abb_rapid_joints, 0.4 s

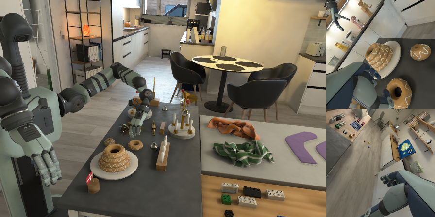R joints 151 27 59 87 71 -22 -32, 532 -178 245, 0 0 -100, 100 0 0, 81, tips 13 -10 103, 18 89 104, 3 90 105, -11 90 102. L joints 170 68 15 111 45 -46 -113, 402 306 60, 2 -6 -100, -29 95 -7, 18, tips 14 -18 90, 14 -60 92, 5 -37 62, -8 -34 55. Torso joints 566. Base. Camera 990 -383 616, -49 77 -41, 83 56 6
T_ROB_R: MoveAbsJ [151.3,27.1,58.5,87.3,71.2,-22.3,-32.1], vmax, fine, tool0;
T_ROB_R: g_MoveTo 80.6;
T_ROB_R: Set_thumb [12.5,-10.3,103.3];
T_ROB_R: Set_index [17.8,89.0,104.3];
T_ROB_R: Set_middle [3.3,89.6,105.3];
T_ROB_R: Set_ring [-10.6,89.9,102.2];
T_ROB_L: MoveAbsJ [170.0,68.2,14.6,111.0,45.5,-45.8,-113.1], vmax, fine, tool0;
T_ROB_L: g_MoveTo 17.7;
T_ROB_L: Set_thumb [14.1,-18.3,90.3];
T_ROB_L: Set_index [13.8,-60.2,91.5];
T_ROB_L: Set_middle [5.5,-37.0,61.9];
T_ROB_L: Set_ring [-8.3,-33.6,55.3];
Set_torso [566.3];
Set_base [0.0,0.0,0.0];

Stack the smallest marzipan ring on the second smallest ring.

T_ROB_R: MoveAbsJ [151.2,27.3,58.5,87.6,71.1,-22.1,-32.0], vmax, fine, tool0;
T_ROB_L: MoveAbsJ [163.0,72.2,19.4,105.7,54.0,-46.4,-126.3], vmax, fine, tool0;
T_ROB_L: g_MoveTo 17.5;
T_ROB_L: Set_thumb [14.2,-18.3,90.3];
T_ROB_L: Set_index [13.6,-60.2,91.5];
T_ROB_L: Set_middle [5.5,-37.0,62.0];
T_ROB_L: Set_ring [-8.3,-33.6,55.4];
Set_torso [567.4];
